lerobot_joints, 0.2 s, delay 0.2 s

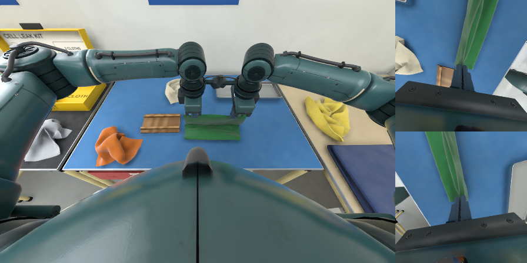R joints 80 40 -80 116 75 -93 -16, 433 -131 920, 18 1 -98, 98 -1 18, 2. L joints 89 19 -90 103 79 -89 -6, 436 11 920, 18 -1 -98, -98 0 -18, 2. Torso joints 356. Base. Head 0 54. Camera 102 0 1274, 58 0 -81, 0 -100 0
{"right_j1.pos": 80.3, "right_j2.pos": 40.4, "right_j3.pos": -80.1, "right_j4.pos": 115.8, "right_j5.pos": 74.9, "right_j6.pos": -93.0, "right_j7.pos": -16.1, "right_grip.pos": 2, "left_j1.pos": 88.7, "left_j2.pos": 18.8, "left_j3.pos": -89.7, "left_j4.pos": 103.2, "left_j5.pos": 78.8, "left_j6.pos": -88.5, "left_j7.pos": -5.6, "left_grip.pos": 2, "t1.pos": 356.2, "forward.pos": 0.0, "left.pos": 0.0, "turn_left.pos": 0.0, "pan.pos": 0.0, "tilt.pos": 54.3}

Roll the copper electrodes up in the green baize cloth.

{"right_j1.pos": 77.0, "right_j2.pos": 43.6, "right_j3.pos": -82.9, "right_j4.pos": 128.4, "right_j5.pos": 67.6, "right_j6.pos": -92.2, "right_j7.pos": -6.5, "right_grip.pos": 0, "left_j1.pos": 88.3, "left_j2.pos": 19.2, "left_j3.pos": -94.4, "left_j4.pos": 115.2, "left_j5.pos": 72.5, "left_j6.pos": -87.5, "left_j7.pos": 6.7, "left_grip.pos": 0, "t1.pos": 352.8, "forward.pos": 0.0, "left.pos": 0.0, "turn_left.pos": 0.0, "pan.pos": 0.0, "tilt.pos": 54.3}
